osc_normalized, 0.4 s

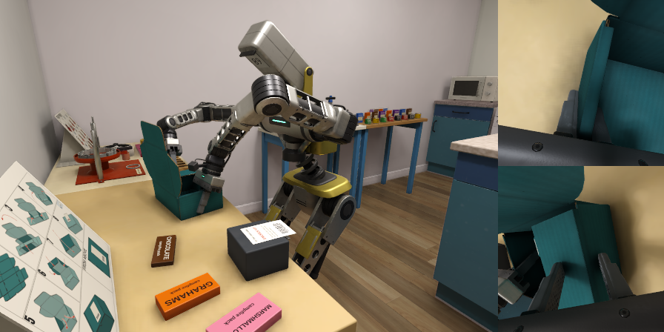R 450 -219 88, 17 58 -80, 4 -81 -58, 45. L 443 0 23, 42 2 -91, 6 -100 0, 9. Base. Camera 783 816 432, -53 -80 -29, -83 56 -2

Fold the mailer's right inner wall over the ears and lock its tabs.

[-0.005, 0.046, -0.060, -0.591, -0.241, -0.084, 0.18, 0.000, 0.000, 0.000, 0.000, 0.000, 0.000, 0.84, 0.000, 0.000, 0.000]
